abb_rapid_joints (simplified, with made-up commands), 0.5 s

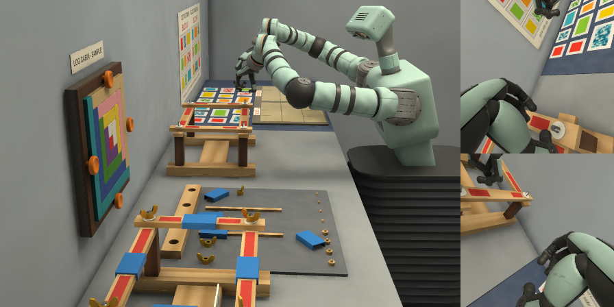R joints 104 78 -59 98 116 -89 54, 599 -229 223, 0 0 -100, 94 35 0, 19, tips 14 18 91, 14 61 92, 5 37 62. L joints 108 36 -55 84 102 -96 65, 599 -39 198, 0 0 -100, -82 57 0, 19, tips 14 -17 91, 14 -61 92, 5 -37 62. Torso joints 132. Base. Camera 516 1823 625, 7 -94 -33, -100 -7 0
T_ROB_R: MoveAbsJ [104.3,77.9,-58.8,98.0,115.8,-89.1,53.6], v10, fine, tool0;
T_ROB_R: g_MoveTo 18.7;
T_ROB_R: Set_thumb [14.1,17.6,90.7];
T_ROB_R: Set_index [14.1,61.1,91.9];
T_ROB_R: Set_middle [5.2,36.7,62.2];
T_ROB_L: MoveAbsJ [108.3,36.3,-54.6,83.8,101.9,-96.4,65.1], v10, fine, tool0;
T_ROB_L: g_MoveTo 19.0;
T_ROB_L: Set_thumb [13.9,-17.3,90.8];
T_ROB_L: Set_index [13.7,-61.2,91.7];
T_ROB_L: Set_middle [5.1,-36.7,62.2];
Set_torso [131.6];
Set_base [0.0,0.0,0.0];

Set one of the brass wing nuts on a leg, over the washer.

T_ROB_R: g_MoveTo 19.2;
T_ROB_R: Set_index [14.0,61.1,91.8];
T_ROB_R: Set_middle [5.2,36.7,62.3];
T_ROB_L: MoveAbsJ [109.4,36.3,-54.3,82.8,103.0,-97.2,64.9], v20, fine, tool0;
T_ROB_L: g_MoveTo 19.2;
T_ROB_L: Set_thumb [13.9,-16.8,90.8];
T_ROB_L: Set_index [13.7,-60.8,91.6];
T_ROB_L: Set_middle [5.2,-36.7,62.4];
Set_base [-0.1,0.0,0.0];
